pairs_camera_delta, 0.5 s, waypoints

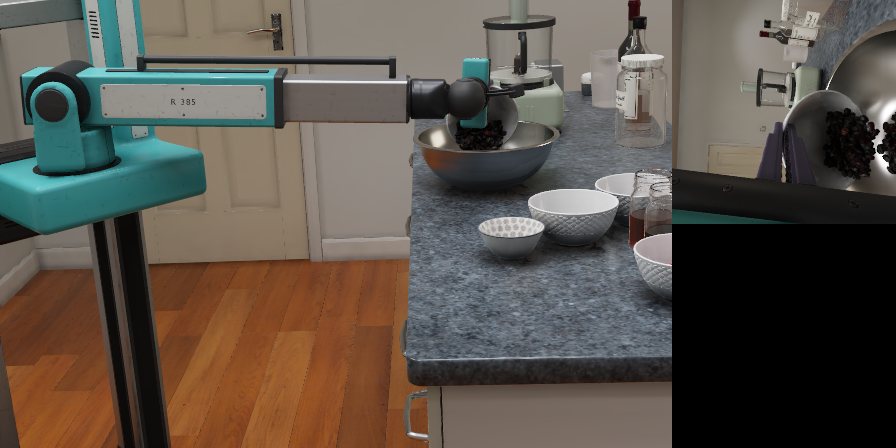R 307 -281 2052, 28 -21 93, -1 97 23, 5. Camera 573, -6 -95 -30

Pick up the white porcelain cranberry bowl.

position x=+0 y=-2 z=-23 rotation rx=+9.8 ry=+0.8 rz=+0.5 grip=-5
